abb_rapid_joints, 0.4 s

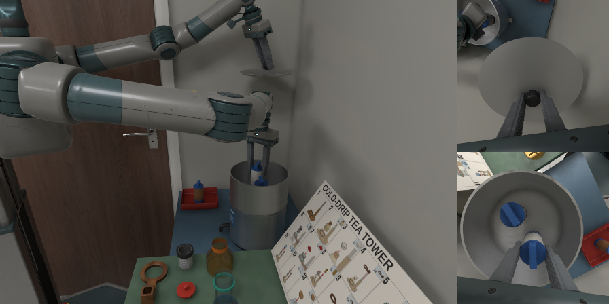R joints 80 29 -89 78 -98 85 -159, 705 -189 203, 0 0 -100, -48 88 0, 47. L joints 97 -9 -45 37 42 -101 31, 843 -24 559, 40 -2 -92, 5 100 0, 29. Torso joints 812. Base. Camera 196 -942 659, 42 82 -39, 89 -46 0
T_ROB_R: MoveAbsJ [80.0,29.1,-88.6,77.8,-97.9,84.8,-159.4], vmax, fine, tool0;
T_ROB_R: g_MoveTo 46.8;
T_ROB_L: MoveAbsJ [97.2,-8.8,-44.8,36.9,42.3,-101.1,31.4], vmax, fine, tool0;
T_ROB_L: g_MoveTo 28.9;
Set_torso [812.4];
Set_base [0.0,0.0,0.0];

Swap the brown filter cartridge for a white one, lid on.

T_ROB_R: MoveAbsJ [80.1,28.8,-88.6,77.5,-97.9,84.8,-159.5], vmax, fine, tool0;
T_ROB_R: g_MoveTo 36.8;
T_ROB_L: MoveAbsJ [97.3,-8.8,-44.8,37.1,42.3,-101.1,31.5], vmax, fine, tool0;
T_ROB_L: g_MoveTo 1.0;
Set_base [-0.1,0.0,0.0];
